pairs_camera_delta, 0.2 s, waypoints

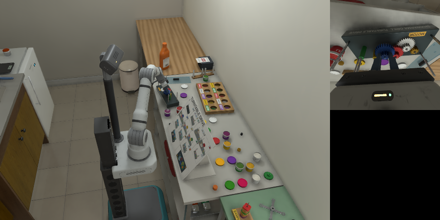R 15 -171 2219, 34 59 73, -37 -63 68, 21. Base. Camera 1462, 1 -74 -67

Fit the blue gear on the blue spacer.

position x=+0 y=+2 z=+3 rotation rx=+0.3 ry=-0.1 rz=-0.1 grip=+10 | base forward=+0 left=+0 turn_left=+0.0
